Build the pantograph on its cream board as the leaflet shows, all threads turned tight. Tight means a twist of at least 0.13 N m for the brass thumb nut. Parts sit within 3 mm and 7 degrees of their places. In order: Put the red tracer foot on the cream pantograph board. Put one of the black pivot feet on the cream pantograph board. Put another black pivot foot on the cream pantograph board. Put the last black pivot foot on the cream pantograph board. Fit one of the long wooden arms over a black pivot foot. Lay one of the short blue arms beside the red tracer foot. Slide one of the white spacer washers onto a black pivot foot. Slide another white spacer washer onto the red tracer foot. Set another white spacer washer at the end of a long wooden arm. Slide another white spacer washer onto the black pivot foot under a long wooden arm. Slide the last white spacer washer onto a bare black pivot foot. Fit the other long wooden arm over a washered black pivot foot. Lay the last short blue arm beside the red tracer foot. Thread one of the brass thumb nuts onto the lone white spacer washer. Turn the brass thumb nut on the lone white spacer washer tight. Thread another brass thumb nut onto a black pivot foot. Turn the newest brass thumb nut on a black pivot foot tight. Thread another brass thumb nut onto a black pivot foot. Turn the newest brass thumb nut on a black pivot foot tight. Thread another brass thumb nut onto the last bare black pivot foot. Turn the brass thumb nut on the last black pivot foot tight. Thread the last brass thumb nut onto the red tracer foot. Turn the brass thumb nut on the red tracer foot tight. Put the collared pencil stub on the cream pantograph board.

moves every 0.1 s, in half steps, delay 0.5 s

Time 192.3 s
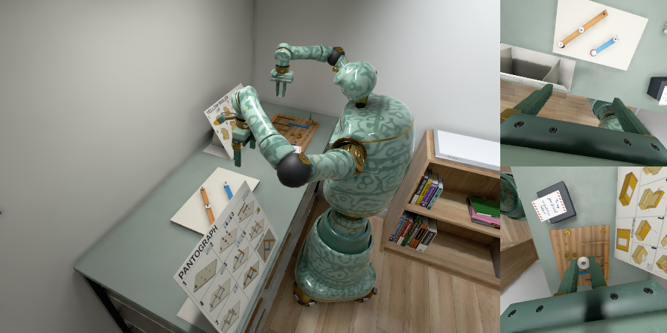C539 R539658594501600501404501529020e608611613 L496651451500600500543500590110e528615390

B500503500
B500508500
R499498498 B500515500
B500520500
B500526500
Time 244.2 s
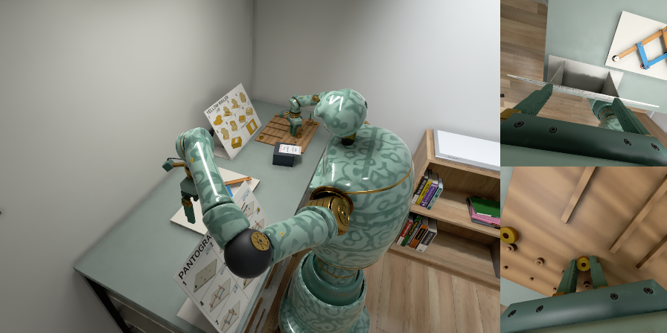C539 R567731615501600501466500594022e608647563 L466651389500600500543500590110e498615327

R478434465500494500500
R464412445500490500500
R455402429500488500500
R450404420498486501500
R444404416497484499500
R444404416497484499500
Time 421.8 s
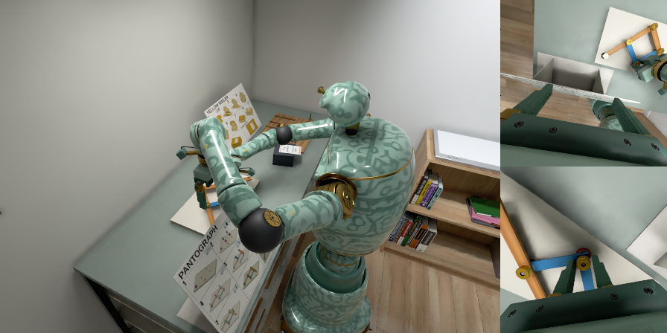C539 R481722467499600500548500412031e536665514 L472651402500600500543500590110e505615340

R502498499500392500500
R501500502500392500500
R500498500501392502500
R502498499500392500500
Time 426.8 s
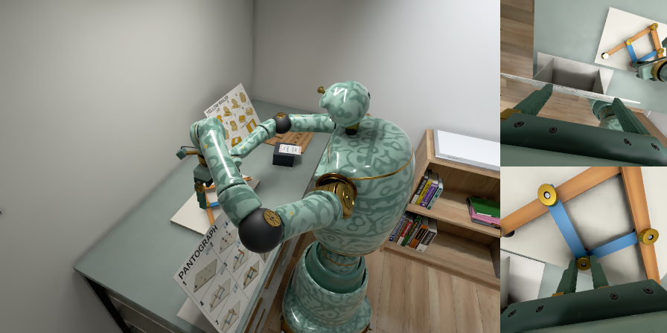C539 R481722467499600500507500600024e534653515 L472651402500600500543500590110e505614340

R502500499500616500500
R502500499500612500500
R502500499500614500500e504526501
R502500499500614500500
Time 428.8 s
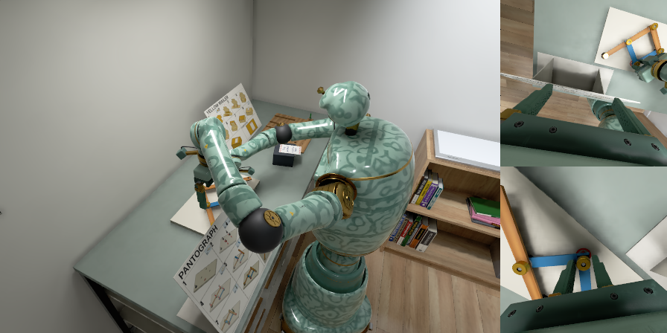C539 R481722467500600500562500422031e536663514 L472651402500600500543500590110e505615341

R500498500500390500500
R500498500500392500500
R502498499500392500500
R502498499500392500500e501492502
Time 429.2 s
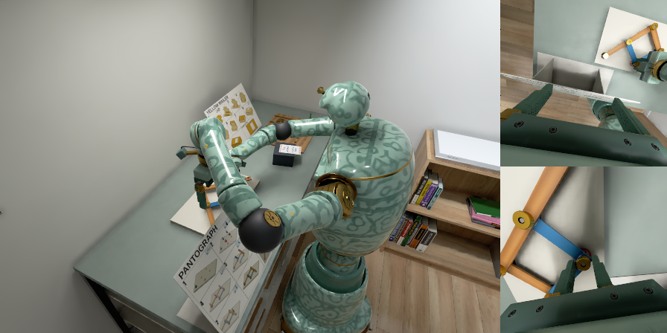C539 R481722467500600500599500488031e535659515 L472651402500600500543500590110e505615341

R500500500498392501500
R500500500498394501500
R501498502501392502500
R502498499501390502500
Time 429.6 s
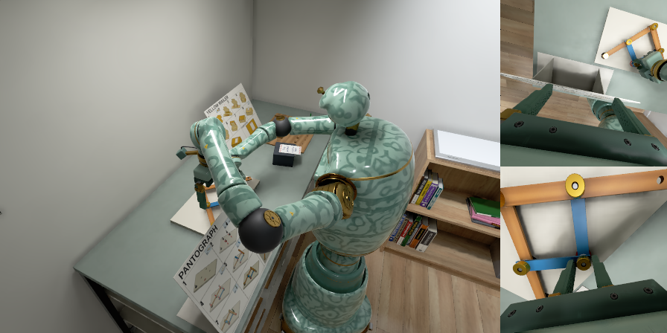C539 R481722467500600500578500562031e534655515 L472651402500600500543500590110e505615341

R502498499500398500500
R502498499500436500500
R500500500500474500500
hold
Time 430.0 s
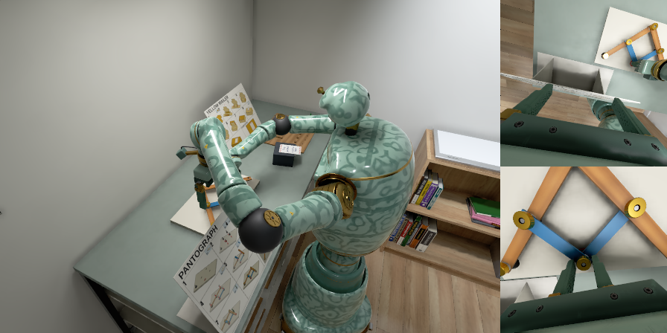C539 R481722467500600500512500599031e534653515 L472651402500600500543500590110e505615341

R500500500500500500485
hold
hold
hold
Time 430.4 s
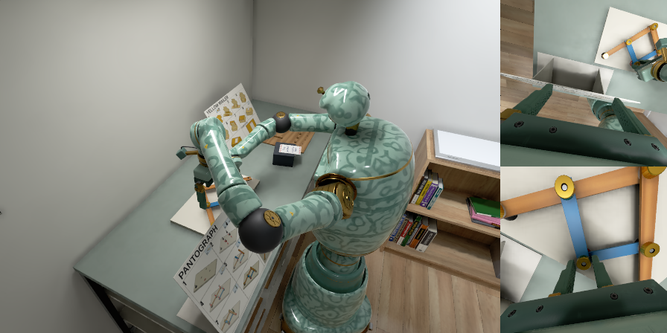C539 R481722467500600500464500593031e534651514 L472651402500600500543500590110e505615341

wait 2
R502498499500544500500
R502498499500588500500
R502498499500608500500
R502498499500608500500
R502498499500608500500
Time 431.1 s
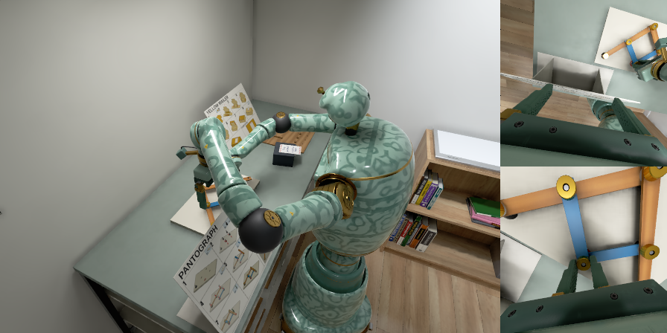C539 R481722467500600500463500593024e534651514 L472651402500600500543500590110e505615341

R502498499500608500500
R502498499500608500500e504522501
R502498499500606500500
R502498499498608501500
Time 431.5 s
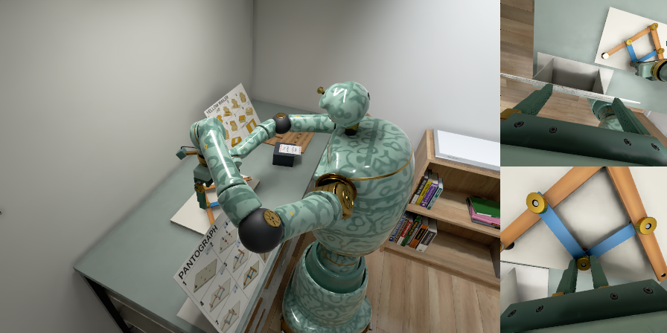C539 R481722467499600500522500597024e534653515 L472651402500600500543500590110e505615341

R502498499498610501500
R502498499499610498500
R502498499500602500500
R502498499500576500500
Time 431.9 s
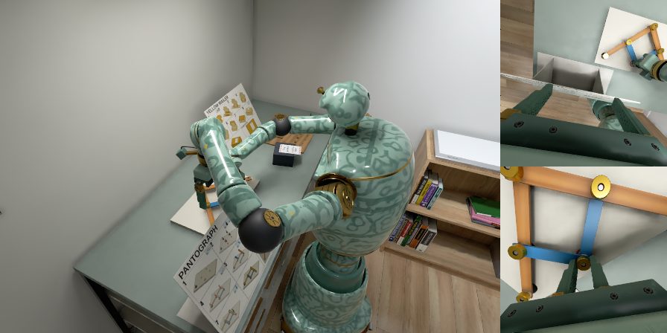C539 R481722467499600501584500554024e535657515 L472651402500600500543500590110e505615340

R500498500500548500490
R502500499500524500500
hold
hold
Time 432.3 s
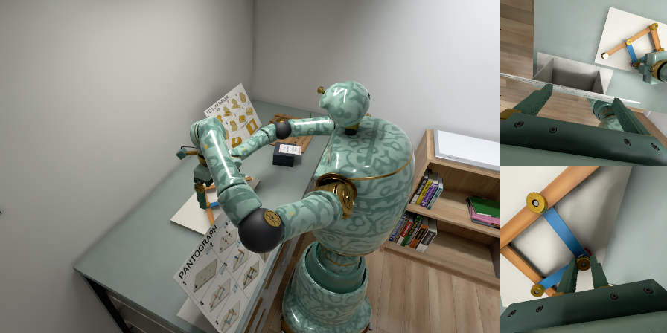C539 R481722467500600500598500478024e535660515 L472651402500600500543500590110e505615340

hold
hold
R502498499500500500510
hold
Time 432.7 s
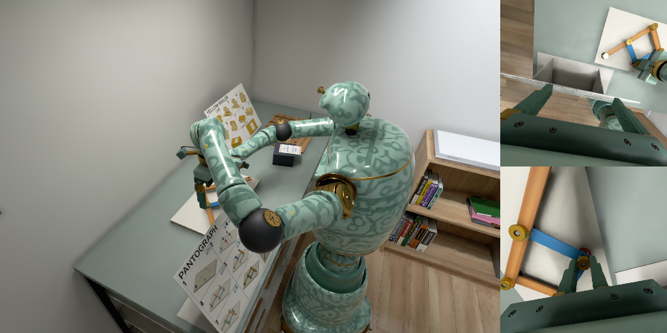C539 R481722467499600500587501450022e535661514 L472651402500600500543500590110e505615340

hold
R501500502
R501492502
R501478502
R505450509500504500500
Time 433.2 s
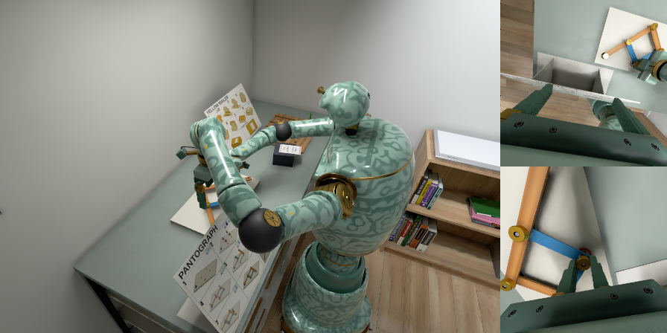C539 R481722467499600500587501450032e535661515 L472651402500600500543500590110e505615340

R513420525500508500497
R523404549500512500500
R532402569499518498500
R538402582499522498500
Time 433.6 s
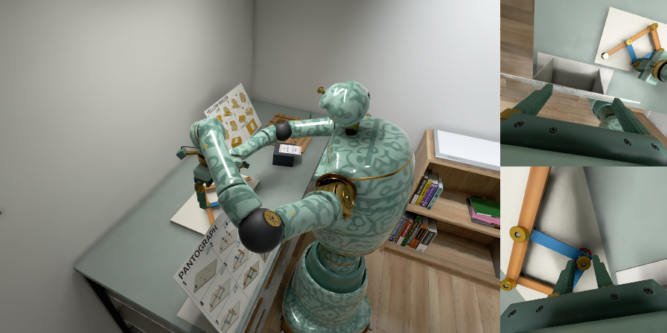C539 R481720467499600500586501450032e535660515 L472651402500600500543500590110e505615340

R540406588499524498500
R543406589499524498500
R543408589501524497500
R543408589502524499500
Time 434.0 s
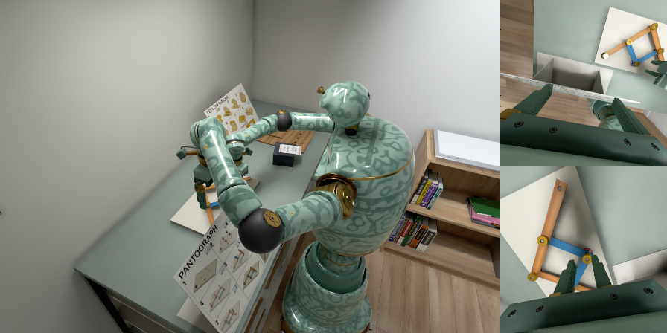C539 R485702476499600500582501442029e537650527 L472651402500600500543500590110e505615340

R541408590500524500500
R542408593499526498500
R545416595501526497500
R547432600501526497500
